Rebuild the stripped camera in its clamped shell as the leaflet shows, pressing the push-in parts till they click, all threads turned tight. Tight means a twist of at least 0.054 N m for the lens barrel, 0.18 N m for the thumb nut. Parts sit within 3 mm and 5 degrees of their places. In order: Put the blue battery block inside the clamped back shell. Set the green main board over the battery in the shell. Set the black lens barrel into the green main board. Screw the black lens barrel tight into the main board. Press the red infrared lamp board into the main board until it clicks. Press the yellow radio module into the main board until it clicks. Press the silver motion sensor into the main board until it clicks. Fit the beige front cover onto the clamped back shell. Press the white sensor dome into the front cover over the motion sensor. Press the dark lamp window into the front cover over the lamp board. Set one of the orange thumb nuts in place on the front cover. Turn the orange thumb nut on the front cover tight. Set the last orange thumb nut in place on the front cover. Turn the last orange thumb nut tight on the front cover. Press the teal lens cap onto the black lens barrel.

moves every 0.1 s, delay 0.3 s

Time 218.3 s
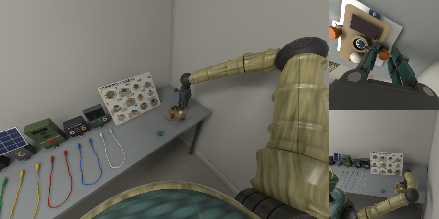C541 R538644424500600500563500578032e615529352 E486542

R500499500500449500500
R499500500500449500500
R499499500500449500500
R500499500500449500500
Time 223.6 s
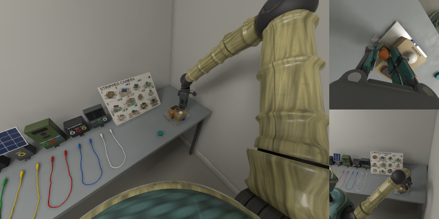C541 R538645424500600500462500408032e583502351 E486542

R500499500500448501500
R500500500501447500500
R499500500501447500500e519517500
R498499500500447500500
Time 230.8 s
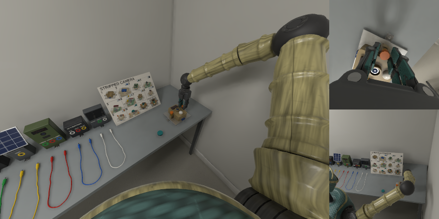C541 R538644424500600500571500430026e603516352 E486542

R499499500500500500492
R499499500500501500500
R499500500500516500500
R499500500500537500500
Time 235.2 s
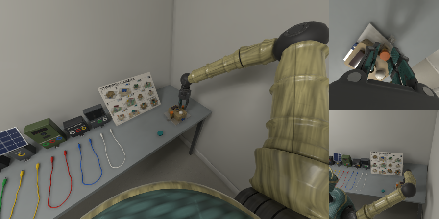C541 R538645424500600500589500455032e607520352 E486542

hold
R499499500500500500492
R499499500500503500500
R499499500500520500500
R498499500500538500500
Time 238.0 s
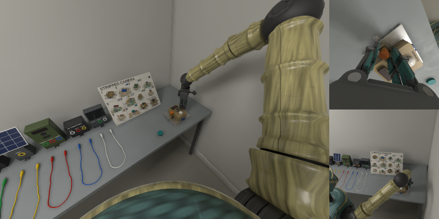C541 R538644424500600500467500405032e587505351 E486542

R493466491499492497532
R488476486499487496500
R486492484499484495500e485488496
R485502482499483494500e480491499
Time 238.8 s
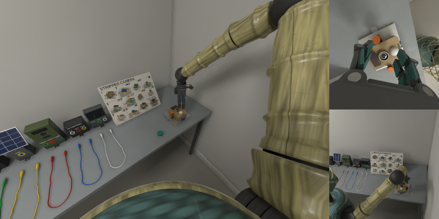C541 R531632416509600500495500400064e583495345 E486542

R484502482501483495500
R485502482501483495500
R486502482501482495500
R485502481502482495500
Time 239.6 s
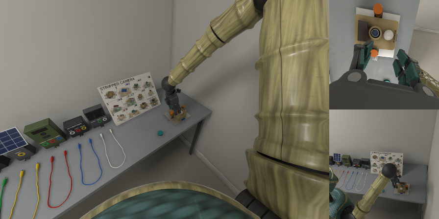C541 R517634400523596513549500413064e566487342 E486542

R484503482504482496500
R484502482504483497500
R485501482504483497500
R485502482505482497500
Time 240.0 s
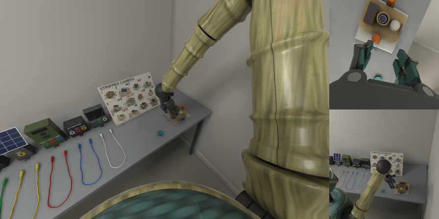C541 R510635392525594525571500429064e554482338 E486542

R484502482505482497500
R484502482505483497500
R484502482505483498500
R484502483505482499500
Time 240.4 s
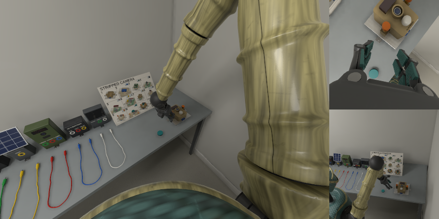C541 R503636384521590538587500451064e541478333 E486542

R484502483505482499500
R485506483505484499500
R486510485505485499500
R491516491503490500500e499516519
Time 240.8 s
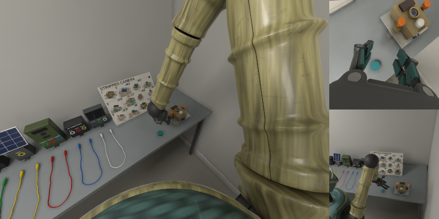C541 R497636378513587548596500473064e531476328 E486542

R497520497e498518521
R499517499e498516517
R500510500e499510509
R500503500e500504503
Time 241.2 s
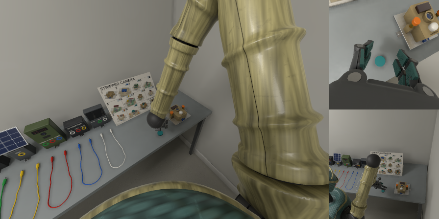C541 R492642371504583556600500494064e530480333 E486542

Re500501501
hold
hold
R500505499
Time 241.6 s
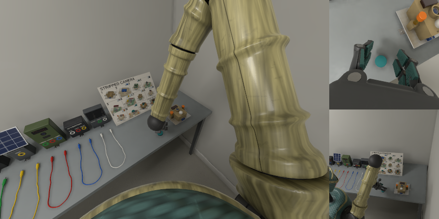C541 R491646371503583556600500494064e529484338 E486542

R500510499
R500516500
R500517500e506521521
R500514500e513520521
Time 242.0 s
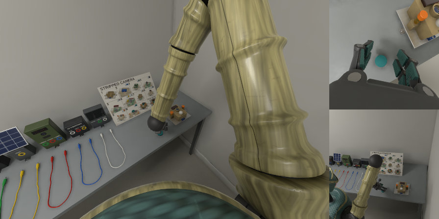C541 R492648371503583556600500494064e529485339 E486542

R500509500e513515516
hold
hold
R500500500
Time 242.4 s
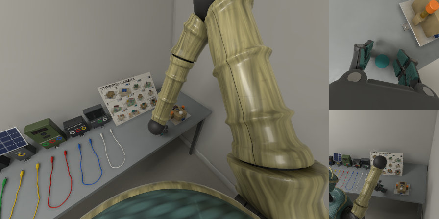C541 R491654371504583556600500494064e532493346 E486542

hold
R500500500500499500464
hold
R500499500501500500500
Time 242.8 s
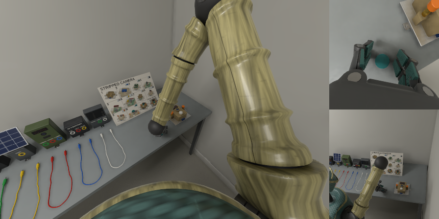C541 R492655371504583556600500494064e533495348 E486542

hold
R500499500
R500492499
R500483499
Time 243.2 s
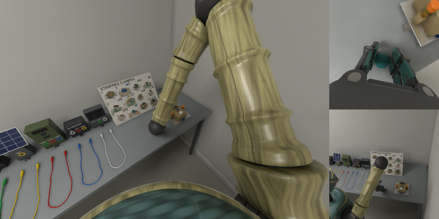C541 R492655371503583556600500495037e533495349 E486542

R500468499
R501457501e511460462
R507456510499501500500e515461460
R515463521e520469468
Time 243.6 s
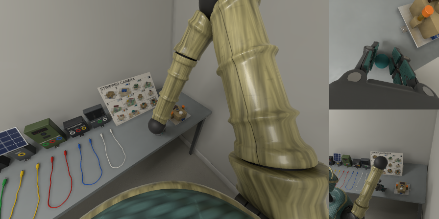C541 R492650371503583556600500495037e535492346 E486542

R524477533500502500500e523483483
R529490541500503500500e523496497
R530495543500503500500e522502502
R530495542501503499500e518502503
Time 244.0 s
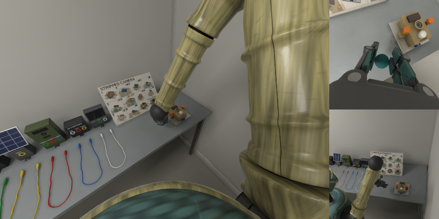C541 R496632378503583556600500494037e542476331 E486542

R531495542501503499500e515503503
R530496542e512503504
R530496542500502500500e509503504
R529497540501503500500e507504505
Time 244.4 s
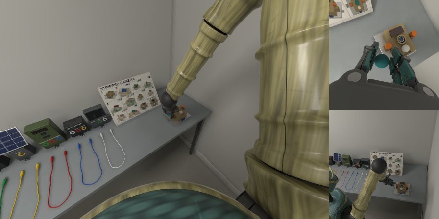C541 R510629396506583556599500489037e552475330 E486542

R523503530
R515509521
R507512511500501500500
R502512502
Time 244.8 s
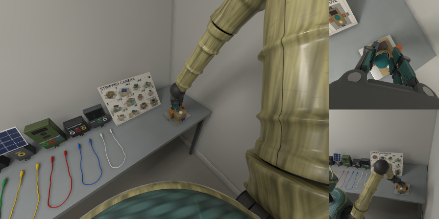C541 R523628414508583555599500486037e556477332 E486542

R499509499
R499508499
hold
hold
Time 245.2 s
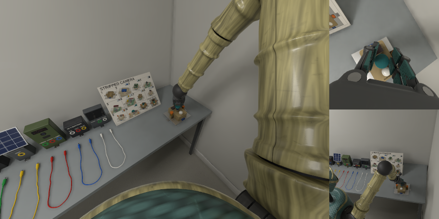C541 R526633418508583555599500485037e559481337 E486542

R499499499
hold
hold
hold
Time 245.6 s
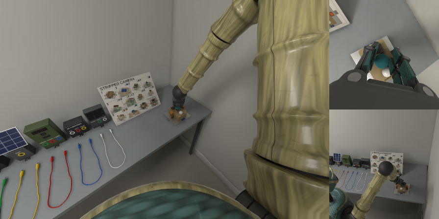C541 R526635418508583555599500485037e560483339 E486542

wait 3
R500500500
hold
R500501500
R499504500
R499505501
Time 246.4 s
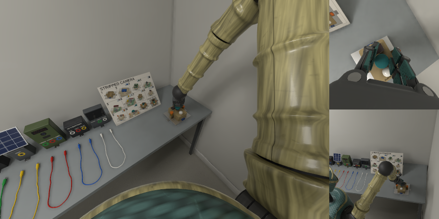C541 R526635418508583555599500485037e560483339 E486542

R499505501
R499505500
R500504499
R500503500
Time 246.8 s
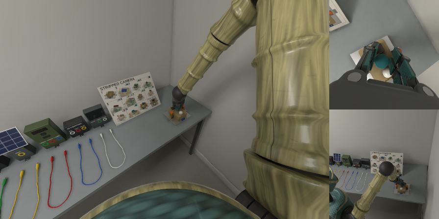C541 R526637418508583555599500485037e560484340 E486542

hold
hold
R500504500
R500507500
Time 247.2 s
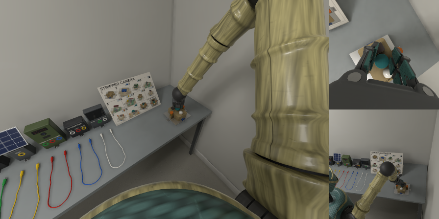C541 R526638418508583555599500485037e561486341 E486542

R500510500
R500513501
R500516501
R500518501
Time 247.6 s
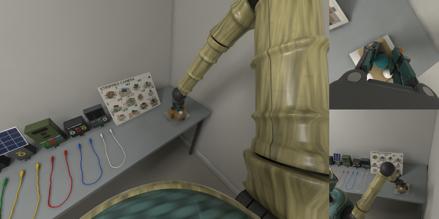C541 R526638419508583556599500485037e561486342 E486542

R500519501
Re501512511
hold
hold
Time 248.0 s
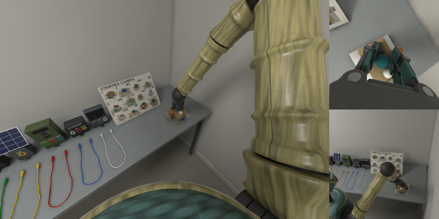C541 R526639419509582556599500485037e562487344 E486542

R500514501
R500508501
R500503501
R500499501
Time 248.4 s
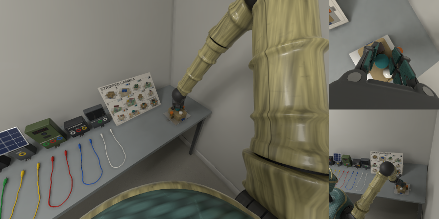C541 R526639419509582556599500485037e560487343 E486542

R499498501
R499497501
hold
hold
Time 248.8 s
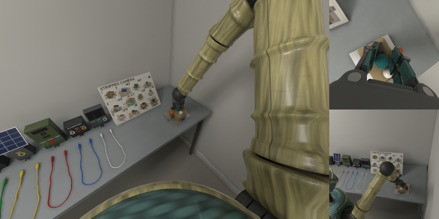C541 R526638418508583555599500485037e560486341 E486542

hold
hold
hold
R500499501
R500500501501500500511
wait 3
